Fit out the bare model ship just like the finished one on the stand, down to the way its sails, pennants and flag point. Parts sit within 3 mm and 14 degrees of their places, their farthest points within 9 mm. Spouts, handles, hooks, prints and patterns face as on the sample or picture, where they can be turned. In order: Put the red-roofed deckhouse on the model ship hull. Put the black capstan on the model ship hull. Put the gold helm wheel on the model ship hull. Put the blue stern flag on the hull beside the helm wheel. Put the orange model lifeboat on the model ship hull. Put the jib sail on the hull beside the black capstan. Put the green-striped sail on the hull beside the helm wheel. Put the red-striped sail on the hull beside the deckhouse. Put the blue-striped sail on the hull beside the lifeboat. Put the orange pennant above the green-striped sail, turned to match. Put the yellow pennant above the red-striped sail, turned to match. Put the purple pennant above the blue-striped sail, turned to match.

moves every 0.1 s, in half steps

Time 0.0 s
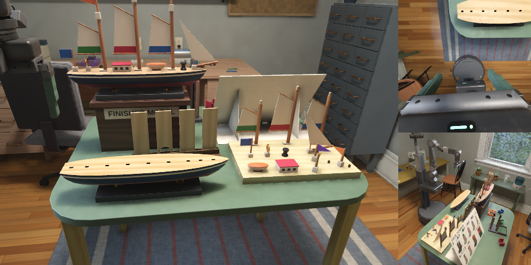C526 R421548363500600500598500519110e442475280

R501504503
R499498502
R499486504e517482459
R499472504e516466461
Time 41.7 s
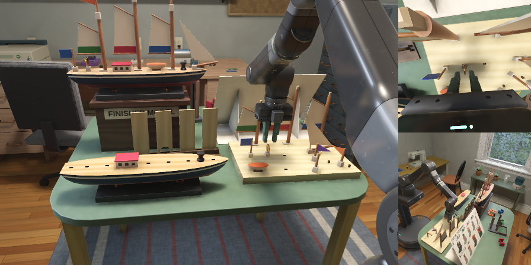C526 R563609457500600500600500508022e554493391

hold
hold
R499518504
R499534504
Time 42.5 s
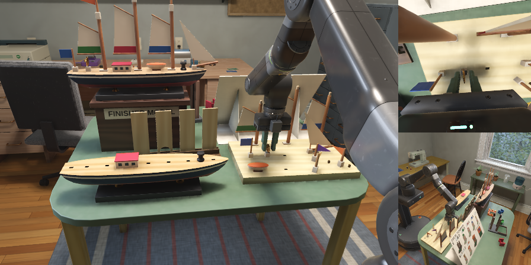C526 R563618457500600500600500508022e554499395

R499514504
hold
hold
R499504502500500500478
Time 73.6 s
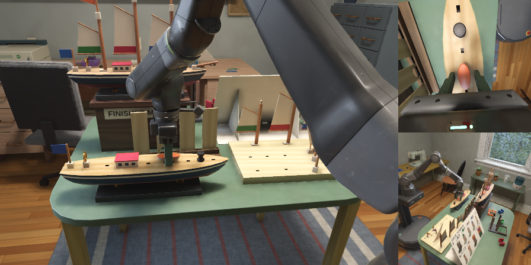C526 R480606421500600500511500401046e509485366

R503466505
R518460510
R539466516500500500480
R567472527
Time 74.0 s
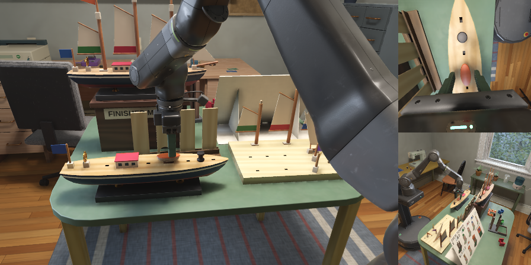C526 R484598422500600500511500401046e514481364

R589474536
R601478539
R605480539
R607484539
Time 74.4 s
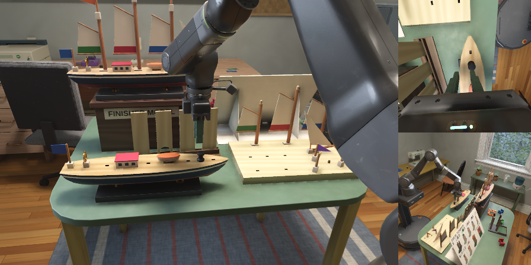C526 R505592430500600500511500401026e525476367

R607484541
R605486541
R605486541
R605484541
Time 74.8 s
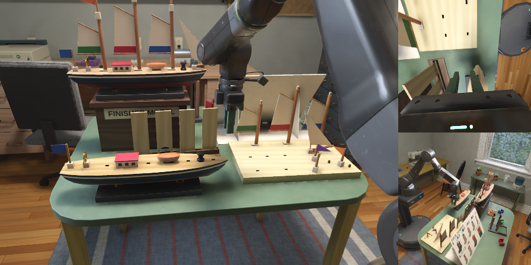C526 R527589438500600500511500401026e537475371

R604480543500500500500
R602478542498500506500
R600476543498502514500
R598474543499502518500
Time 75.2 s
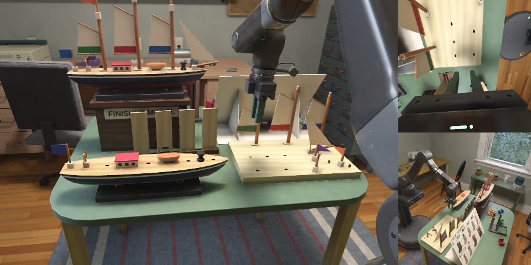C526 R549583446494600499510500401026e550475375

R598472541497502522500
R598474536497500524500
R598478536498500527500
R598482534498502527500
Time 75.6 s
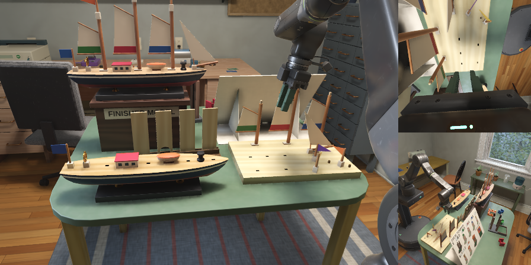C526 R571577454477597498510500400026e566478380

R601490533498502527500
R601504531498502527500
R597518530497502524500
R580538525498500520500
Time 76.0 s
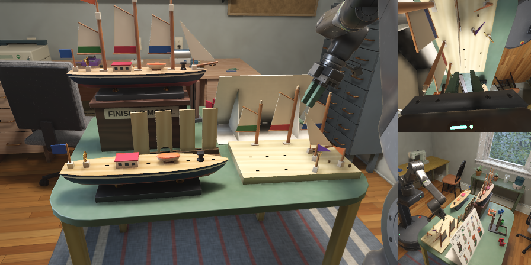C526 R592577460458591496508500400026e583490387

R557554520499500516500
R531556514499502510500
R512546508498502506500
R501528504
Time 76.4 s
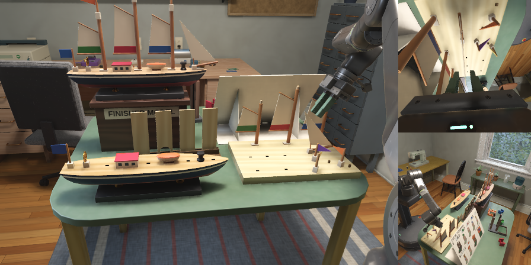C526 R601587462450587496508499400026e591501393

hold
hold
hold
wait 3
R499522504
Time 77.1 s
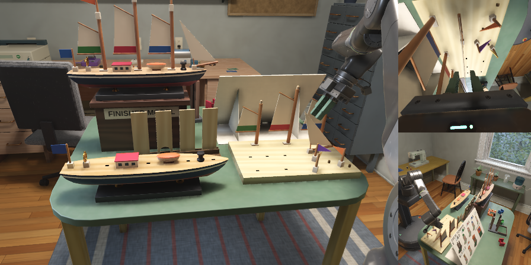C526 R601589462450587496508500400026e592501393

R498544506
R498566506
R498576506
R499580504
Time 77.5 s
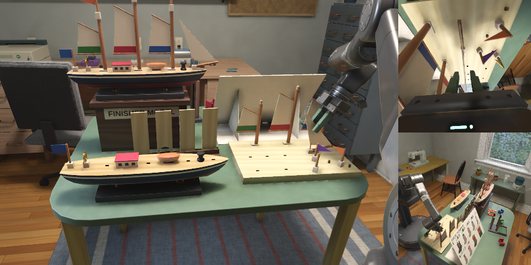C526 R601602463450587496508499400026e592508396

R501578504
R501570504
R499560504
R499544504
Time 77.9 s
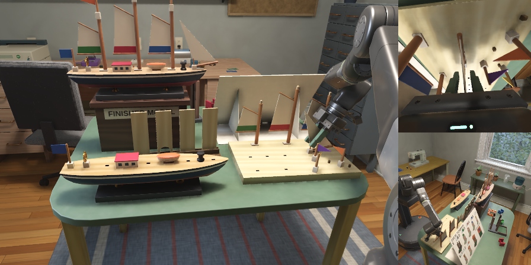C526 R601616462450586495508499400026e593516399

R499528504
R501514504
hold
hold
R499502504500500500474
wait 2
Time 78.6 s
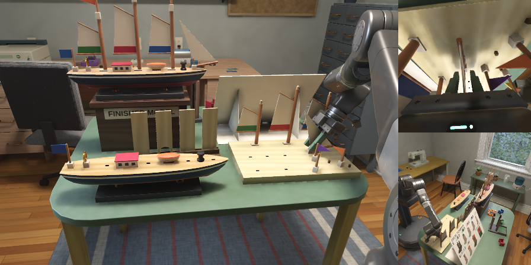C526 R601618462450587496508500400026e594518400

hold
hold
hold
hold
hold
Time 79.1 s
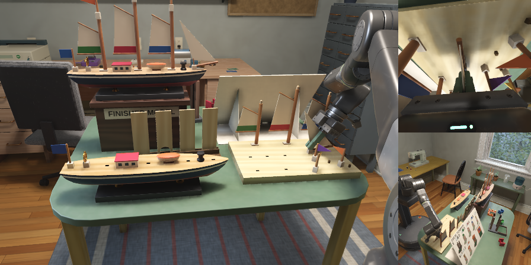C526 R601618462450587496508500400003e594518400

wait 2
R499494504
R499482504
R499474504
R499470504
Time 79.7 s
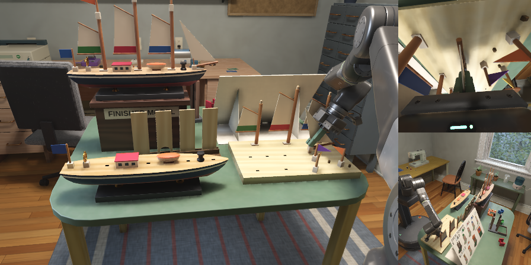C526 R601615462450587496508500400003e593516399

R495464503
R488460498
R466462489
R438468479
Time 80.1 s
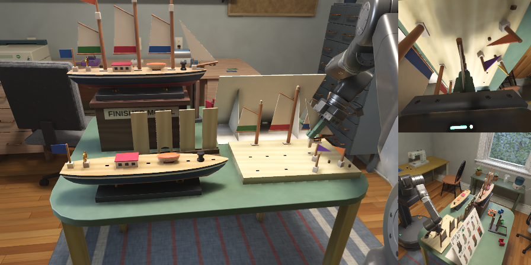C526 R598606461450586496508500400003e591508397

R413474469500498500500
R400478463
R395482461
R393482461
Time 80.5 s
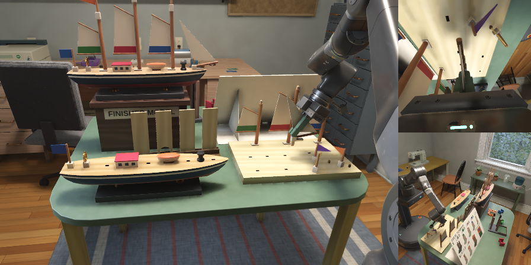C526 R578601453450587496508500400003e580494391

R395480459500498500500
R395478459
R395478459
R395478461
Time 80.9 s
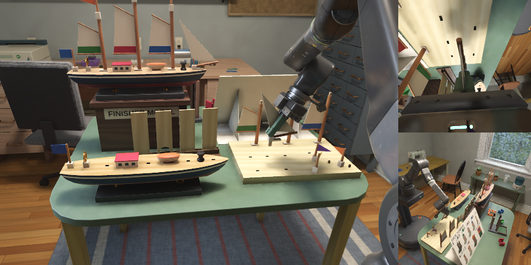C526 R555596443450587496509500400003e567483384

R395480461497498501500
R395484459
R395488459500498500500
R395494459
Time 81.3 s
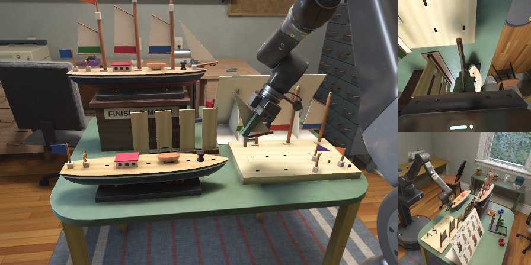C526 R533592434450587495510500401003e555476377

R399500462500498500500
R408506465
R432514475
R457520485499500502500
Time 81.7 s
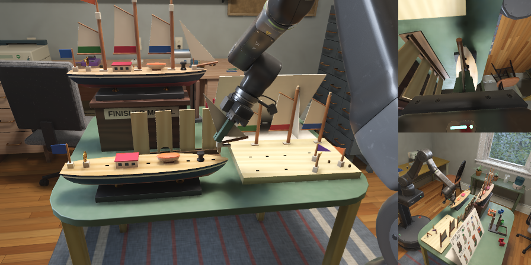C526 R514592426451587495511500401003e545473372

R480516496
hold
hold
hold
hold
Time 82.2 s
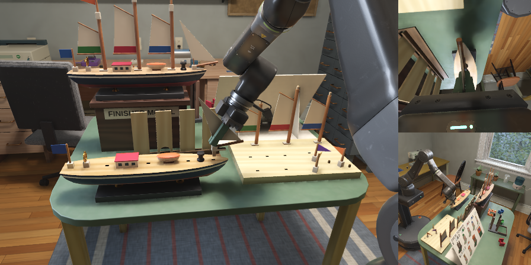C526 R511594425450586494511500401003e544474373

hold
R499510502
R497516501
R497518503
R499514504
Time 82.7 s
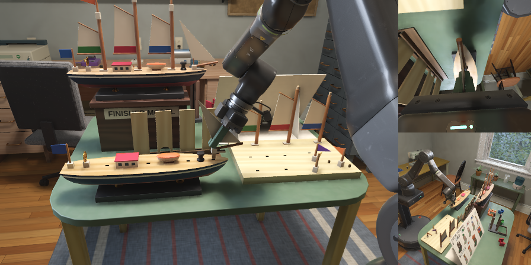C526 R511596425450586494511500401003e543475374

R501514503
R501514503
R499516504
R499520504
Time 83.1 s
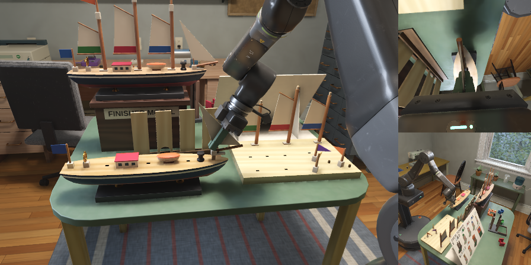C526 R511598424450586494511500401003e543476375

R499526504
R501530504
R501534503
R499534502
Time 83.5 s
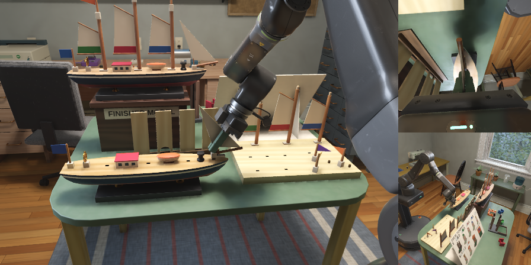C526 R511600425449586494511500401003e543477377

R499530502
hold
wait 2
R499520504
R499522504
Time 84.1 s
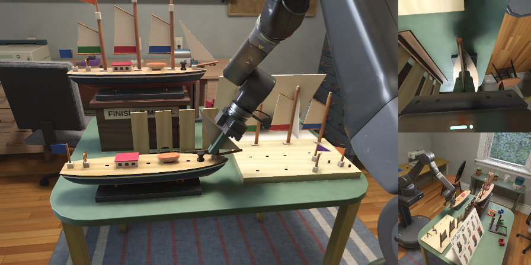C526 R511601425449586494511500401003e543478377

R499524502
R499524502
hold
hold
R499528504
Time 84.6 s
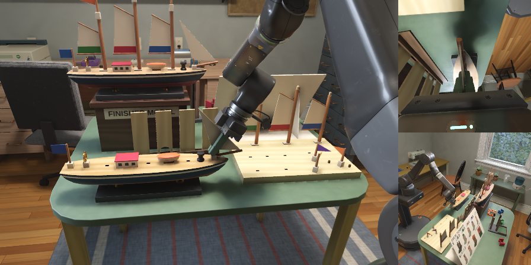C526 R511602425449586494511500401003e543478377

R497532503
R495534503
R495536503
hold
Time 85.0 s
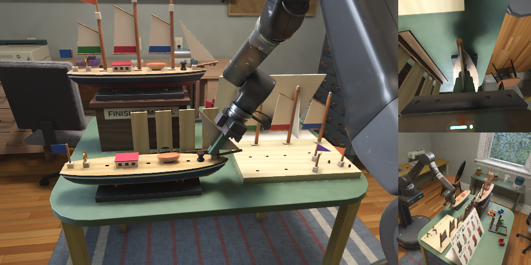C526 R511602425449586494511500401003e543479378

hold
R497522503
R499510502
R501506503
R501502503501500498523
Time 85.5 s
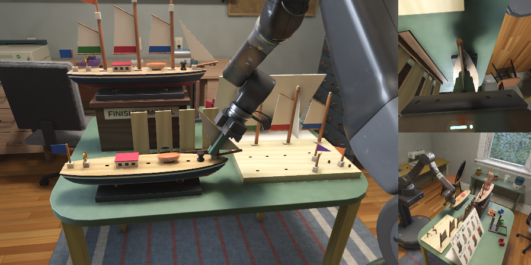C526 R511602425449586494511500401003e543479377

hold
hold
hold
hold
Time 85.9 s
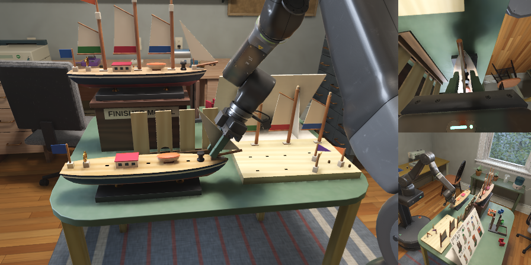C526 R511602425450586494511500401026e543478377

hold
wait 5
R497504503
hold
R499504502
